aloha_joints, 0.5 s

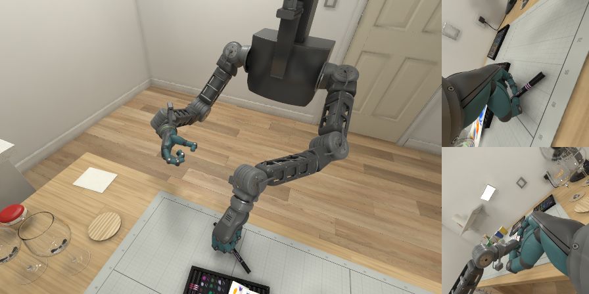R joints 34 17 -12 89 82 -51 37, 652 -75 172, -3 99 -10, 100 4 3, 26, tips 16 18 107, 17 75 108, 6 44 74, -10 40 66. L joints 65 12 -52 56 25 -66 9, 766 141 3, 13 33 -94, -94 34 -1, 0, tips 18 -33 107, 22 -53 108, 6 -44 66, -10 -41 58. Torso joints 159. Base. Camera 1024 237 653, -65 -36 -67, -51 86 3
[1.127, 0.213, -0.916, 0.982, 0.439, -1.153, 0.162, 0.00, 0.018, -0.033, 0.107, 0.022, -0.053, 0.108, 0.006, -0.044, 0.066, -0.010, -0.041, 0.058, 0.586, 0.290, -0.212, 1.562, 1.423, -0.897, 0.642, 0.27, 0.016, 0.018, 0.107, 0.017, 0.075, 0.108, 0.006, 0.044, 0.074, -0.010, 0.040, 0.066, 0.159, 0.000, 0.000, 0.000]

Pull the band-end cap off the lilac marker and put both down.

[1.146, 0.219, -0.901, 0.986, 0.456, -1.182, 0.148, 0.00, 0.019, -0.038, 0.102, 0.021, -0.043, 0.102, 0.006, -0.045, 0.063, -0.010, -0.043, 0.056, 0.602, 0.283, -0.217, 1.542, 1.422, -0.897, 0.638, 0.27, 0.016, 0.019, 0.107, 0.016, 0.076, 0.108, 0.006, 0.044, 0.074, -0.010, 0.040, 0.067, 0.159, 0.000, 0.000, 0.000]
